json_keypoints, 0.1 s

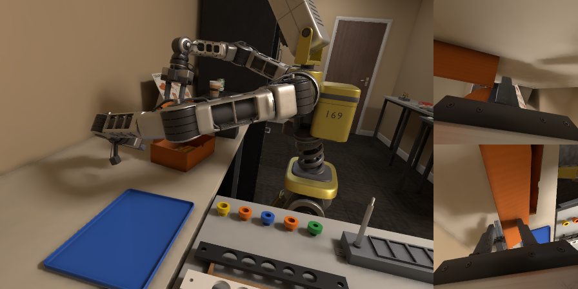R 490 75 1083, 0 25 -97, -100 0 0, 47. L 549 191 924, 0 -82 -58, 100 0 0, 0. Base. Camera 7 909 1277, 31 -89 -34, -93 -36 9
{"right": {"points": [489.8, 44.5, 1199.4, 523.1, 75.0, 1083.3, 456.1, 75.1, 1083.4]}, "left": {"points": [549.1, 288.5, 993.6, 558.5, 190.5, 924.2, 538.5, 190.6, 924.3]}, "base": [0.0, 0.0, 0.000]}

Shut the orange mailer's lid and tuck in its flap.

{"right": {"points": [490.6, 44.0, 1195.9, 523.9, 74.5, 1079.8, 457.1, 74.5, 1079.8]}, "left": {"points": [544.6, 244.3, 980.2, 548.7, 143.9, 913.9, 528.7, 145.0, 914.0]}, "base": [-0.1, 0.1, 0.000]}
